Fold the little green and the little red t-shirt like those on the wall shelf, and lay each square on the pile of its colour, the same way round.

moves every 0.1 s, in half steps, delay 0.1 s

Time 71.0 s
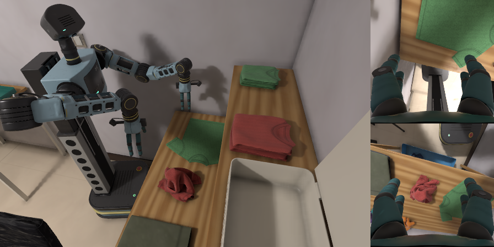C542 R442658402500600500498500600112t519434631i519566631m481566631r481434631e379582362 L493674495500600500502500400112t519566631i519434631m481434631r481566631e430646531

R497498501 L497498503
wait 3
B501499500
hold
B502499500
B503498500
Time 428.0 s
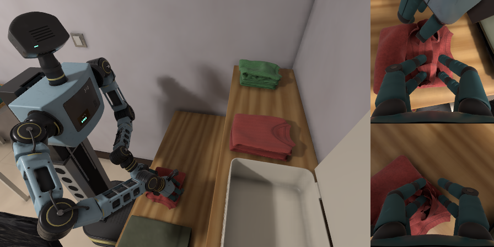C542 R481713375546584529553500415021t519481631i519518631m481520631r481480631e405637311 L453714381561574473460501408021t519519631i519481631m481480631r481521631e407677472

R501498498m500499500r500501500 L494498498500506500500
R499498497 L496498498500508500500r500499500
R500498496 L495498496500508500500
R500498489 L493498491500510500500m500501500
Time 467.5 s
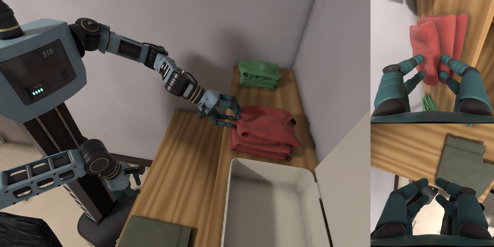C542 R449648341519597517505516401011t519486631i519514631m481514631r481486631e374579293 L535611384584550479452587512028t519522632i519478631m481478631r481523631e462594467

L471494507e502496512
L473494508
L477492508
L482488507
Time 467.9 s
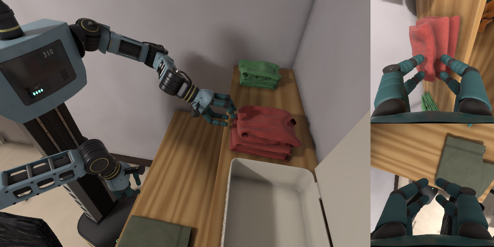C542 R449648341519597517505516401011t519486631i519514631m481514631r481486631e374579293 L531610385584550479451587512028t519522632i519478631m481478631r481523631e462593469

L485482504
L486470503501500503500
L488462502502500505500
L488454502501500507500
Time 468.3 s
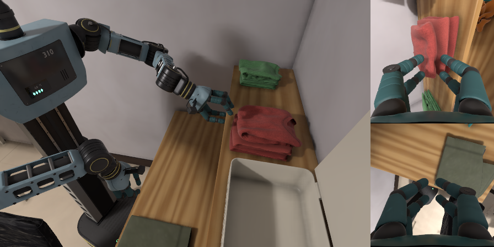C542 R449648341519597517505516401011t519486631i519514631m481514631r481486631e374579293 L529606385583551479450586513028t519522632i519478631m481478631r481523631e463592470

L490450502501500507500
L492450503501500507500
L495454502502500505500
L495464502
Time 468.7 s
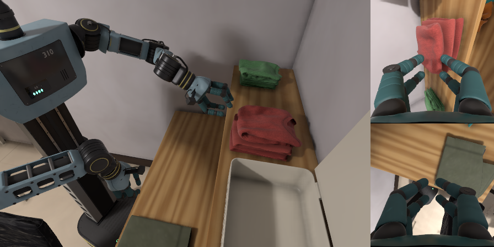C542 R449648341519597517505516401011t519486631i519514631m481514631r481486631e374579293 L528598385581555479447584514028t519522632i519478631m481478631r481523631e464589468

L496472500501500503500
hold
L497492501
hold
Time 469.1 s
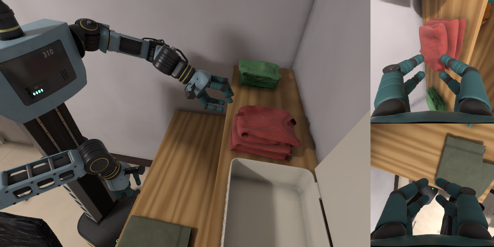C542 R449648341519597517505516401011t519486631i519514631m481514631r481486631e374579293 L528595385580556479446583514028t519522632i519478631m481478631r481523631e465588467

hold
L500494500t500505500i500495500m500495500r500505500
L503490499t500508500i500492500m500492500r500508500
L507482494501500503500
L513474490500500504500
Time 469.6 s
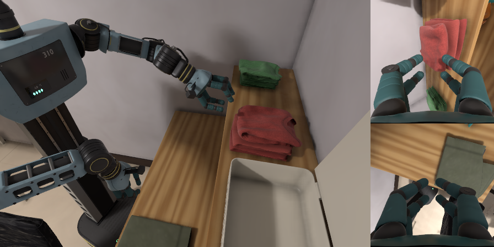C542 R449648341519597517505516401011t519486631i519514631m481514631r481486631e374579293 L528594385580556480446583514039t519528632i519473631m481473631r481528631e465587466

L519466486500500504500
L522460484500500504500
L527454483502500505500
L528448481501500507500
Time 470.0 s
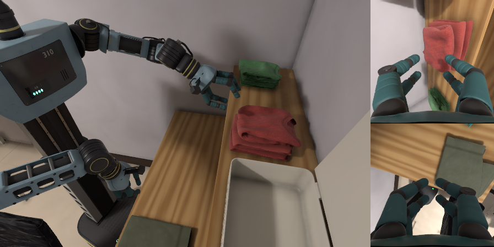C542 R449648341519597517505516401011t519486631i519514631m481514631r481486631e374579293 L532589383579559480443581514044t519530632i519470631m481470631r481530631e467584461

L530446480501500507500
L531444479501500507500e512454448
L531444479501500507500e509452449
L531444479502500505500e506450450
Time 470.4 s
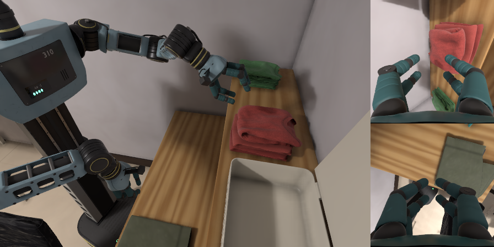C542 R449648341519597517505516401011t519486631i519514631m481514631r481486631e374579293 L538580379576563481439578515044t519530632i519470631m481470631r481530631e469577453

L530446480502500505500
L527450483502500505500
L523456486500500504500
L518464488
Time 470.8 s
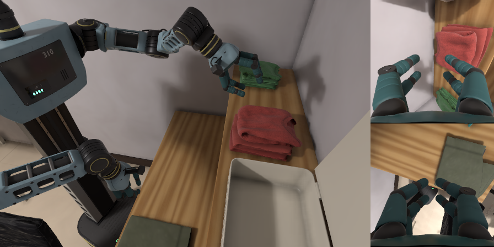C542 R449648341519597517505516401011t519486631i519514631m481514631r481486631e374579293 L543572376573566482436575516044t519530632i519470631m481470631r481530631e469569445

L513474490499500502500
L507480494
hold
L500494500500500500500
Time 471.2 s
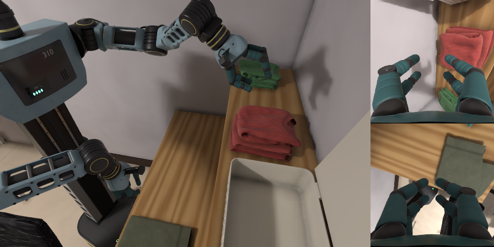C542 R449648341519597517505516401011t519486631i519514631m481514631r481486631e374579293 L546567374572567482435574516044t519530632i519470631m481470631r481530631e469566442

hold
hold
hold
L498504504t500493500i500506500m500506500r500494500
L498512506t500487500i500512500m500512500r500488500
